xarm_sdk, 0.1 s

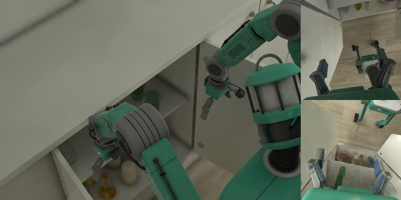R 414 -229 286, 0 0 -100, 0 100 0, 116. L 512 186 283, 0 0 -100, 0 -100 0, 116. Base. Camera -218 709 1600, 47 -46 -75, -73 -69 -3
right.set_servo_cartesian([413.8, -228.8, 285.7, 180.0, -0.1, 180.0])
right.set_gripper_position(850)
left.set_servo_cartesian([511.8, 185.9, 282.6, -180.0, 0.1, 0.0])
left.set_gripper_position(850)
base.move(0.0, 0.0, 0.0)

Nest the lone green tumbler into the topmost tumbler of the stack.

right.set_servo_cartesian([414.1, -228.2, 265.2, 179.9, -0.1, 180.0])
left.set_servo_cartesian([511.3, 185.8, 263.1, -179.9, 0.1, 0.0])
base.move(0.0, 0.1, 0.0)
